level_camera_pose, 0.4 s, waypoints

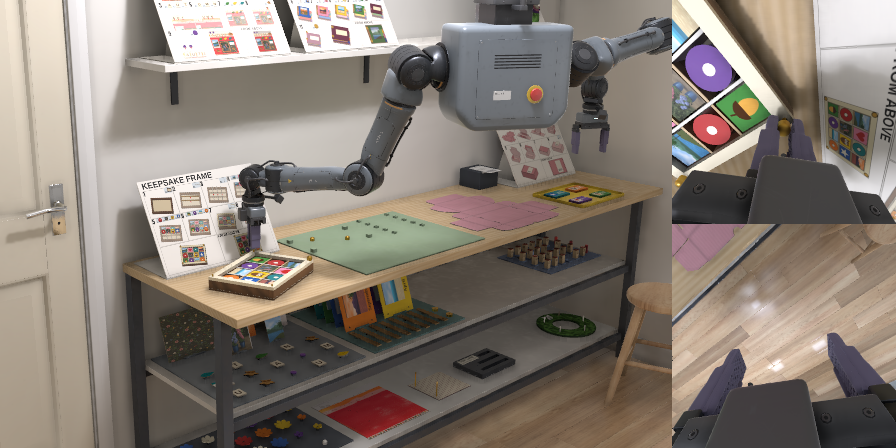R 855 604 2969, 0 100 0, 96 0 28, 94. L -242 840 2630, 0 100 0, -37 0 93, 15. Base. Camera 908, 0 28 96, 100 -1 0
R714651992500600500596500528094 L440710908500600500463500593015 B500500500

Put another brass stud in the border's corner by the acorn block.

L440712908500600499462501592000 B500499500
